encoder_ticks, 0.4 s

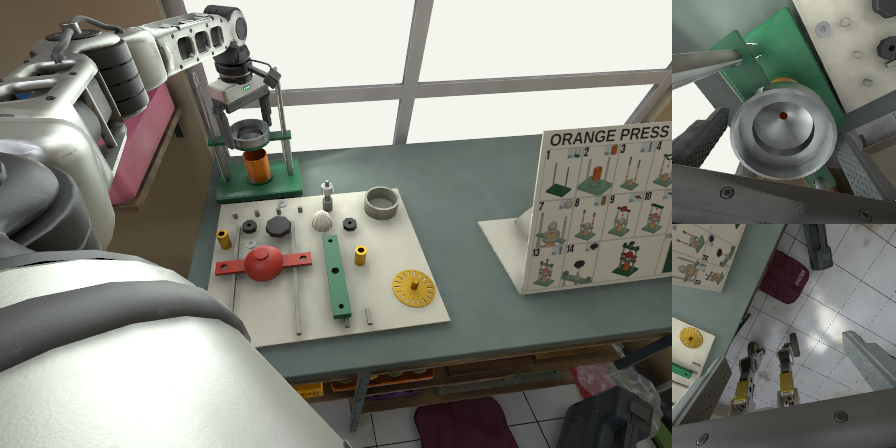R joints 124 33 -109 73 -63 99 -143, 505 -212 407, 0 0 -100, 0 -100 0, 110. L joints 76 66 -79 43 87 -84 73, 443 617 152, 0 0 -100, -99 -10 0, 104. Torso joints 467. Base. Head 41 48. Camera 99 52 538, 50 44 -74, 66 -75 0
3463,2426,804,2880,1331,3171,423,110,2909,2795,1153,2536,3040,1088,2875,104,467,0,0,2048,2519,2594

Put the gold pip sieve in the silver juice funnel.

3464,2426,804,2880,1331,3171,423,110,2960,2821,1168,2570,3013,1026,2871,104,467,0,0,2048,2518,2594
